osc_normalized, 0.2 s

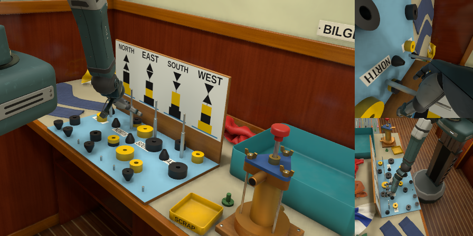R 726 134 899, 63 -42 -65, 48 87 -10, 52, tips 15 -1 125, 15 89 126, 6 44 74. Camera -267 -483 1400, 83 37 -41, 43 -90 6

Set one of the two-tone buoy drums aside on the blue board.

[0.021, -0.010, -0.020, -0.002, -0.001, -0.016, 0.20, 0.001, 0.046, 0.003, 0.000, -0.050, 0.001, 0.000, 0.000, 0.000]
